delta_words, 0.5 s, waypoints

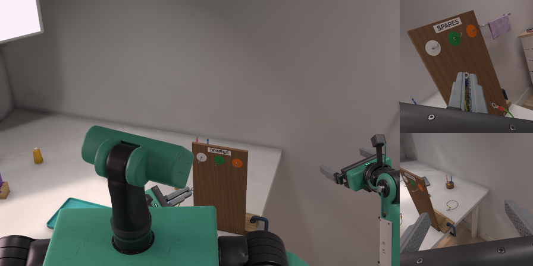R 355 843 1118, -33 33 88, 90 -15 40, 110. L -55 1037 1234, 83 -9 56, 51 54 -67, 5. Base. Camera 2008, -1 56 83, 100 2 0

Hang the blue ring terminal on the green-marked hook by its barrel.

R left 1 tipaway 0 L right 29 up 45 away 4 tipaway 8 ccw 7 tipright 3 close 5 B500499500
